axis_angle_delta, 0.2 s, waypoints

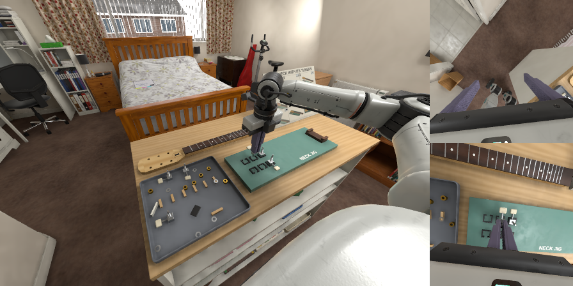R 436 -428 77, 9 -11 -99, -9 -99 10, 6. L 439 322 202, 0 0 -100, 74 -68 0, 128. Base. Camera 142 -47 466, 66 -42 -62, -54 -84 0

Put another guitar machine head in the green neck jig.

right position: 0.0 0.0 -0.8; rotation: -0.23 -0.40 0.89 0.2; gripper: 0.0
left position: 0.0 0.0 0.0; rotation: 0.16 -0.61 -0.78 0.4
base: 0.0 0.0 0.0
